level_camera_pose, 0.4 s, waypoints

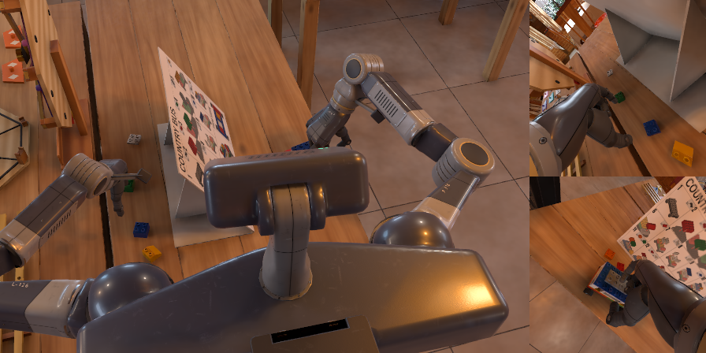R 153 1006 905, 17 98 9, -87 19 -45, 26, tips 17 18 107, 17 76 108, 6 43 74, -10 40 66, -21 39 59. L -329 1017 791, 0 100 0, 3 0 -100, 48, tips 15 -3 124, 15 -90 125, 6 -43 74, -10 -40 66, -21 -39 59. Base. Camera 1129, 0 77 64, 100 0 0
R538751476517598509413519455026t500500500i500500500m500500500r500500500l500500500 L418754448500600500503500400048t500500500i500500500m500500500r500500500l500500500 B500500500

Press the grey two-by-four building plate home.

R541753478517598509413519455026i500500501 L418754448500600500503500400049m500500499l501500499
